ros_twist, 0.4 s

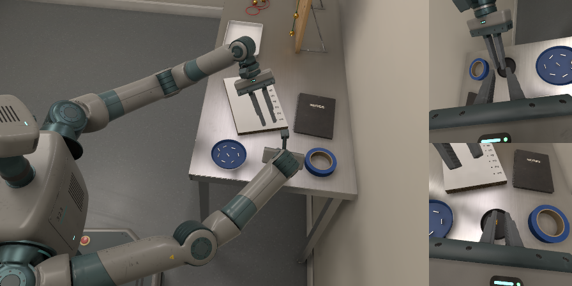R 763 302 55, 16 67 -72, 97 -23 0, 18. L 707 362 159, 38 -55 -74, -91 -9 -40, 26. Camera 514 -460 1155, 1 59 -81, 100 0 1

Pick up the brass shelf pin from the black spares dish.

right_twist: {linear: {x: -0.010, y: 0.024, z: -0.069}, angular: {x: -0.10, y: 0.02, z: 0.07}}
right_gripper: {position: 0.013}
left_twist: {linear: {x: 0.000, y: 0.000, z: 0.000}, angular: {x: 0.00, y: 0.00, z: 0.00}}
left_gripper: {position: 0.026}
